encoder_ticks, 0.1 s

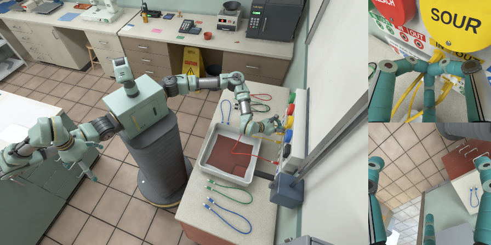R joints 165 68 -109 122 -107 159 118, 214 -347 441, 0 0 -100, 57 82 1, 142, tips 0 -82 147, 71 41 147, -71 41 147. L joints 92 55 -107 95 68 -121 -92, 586 541 211, 39 84 -39, 89 -22 41, 1, tips 0 5 130, 8 -5 135, -9 -6 134. Torso joints 433. Base. Camera 768 -231 1132, -50 35 -79, 65 76 -8
3926,2827,805,3441,827,3860,3386,142,0,-82,147,71,41,147,-71,41,147,3095,2670,827,3134,2819,674,1004,1,0,5,130,8,-5,135,-9,-6,134,433,0,0,2048

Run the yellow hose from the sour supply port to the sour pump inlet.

3926,2828,802,3440,825,3860,3383,142,0,-82,147,71,41,147,-71,41,147,3094,2678,828,3162,2829,644,1034,0,0,3,128,-9,5,123,8,5,122,433,0,0,2048
